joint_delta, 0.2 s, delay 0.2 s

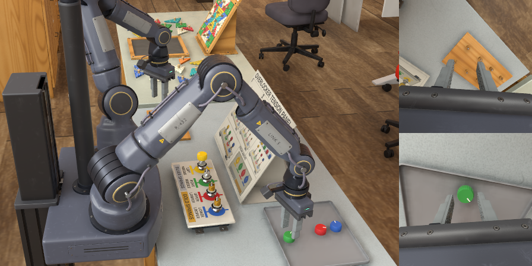R joints -24 53 -32 90 8 43 -22, 521 -176 903, 0 0 -100, -33 95 0, 41. L joints 12 -15 -30 127 -27 56 13, 200 419 1041, 0 0 -100, -66 76 0, 39. Torso joints 578. Base. Camera 118 -1280 1839, 12 87 -49, 99 -12 1

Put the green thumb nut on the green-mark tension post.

R508513505499503486499500 L500501500500500500500500 B500500500
